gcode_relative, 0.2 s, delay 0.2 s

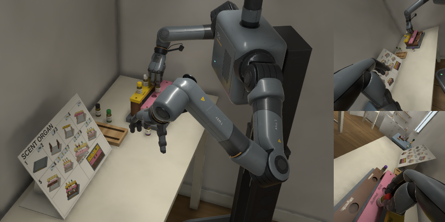R 268 -456 152, -1 -1 -100, 56 83 -2, 13, tips 17 31 123, 25 60 125, 6 60 125, -14 43 56. L 431 302 453, 1 0 -100, -36 93 -1, 96, tips 17 13 122, 29 -106 123, 6 -107 125, -18 -107 121. Base. Camera 619 1311 1308, -18 -79 -59, -98 19 4

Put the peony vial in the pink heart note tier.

T1 G91 G1 X0.1 Y0.3 Z0.6 A0.0 B0.0 C0.0 S0.2
T1 M100 (thumb) -1.9 -13.0 4.7
T1 M100 (index) 1.0 6.9 3.0
T1 M100 (middle) 0.0 6.7 3.2
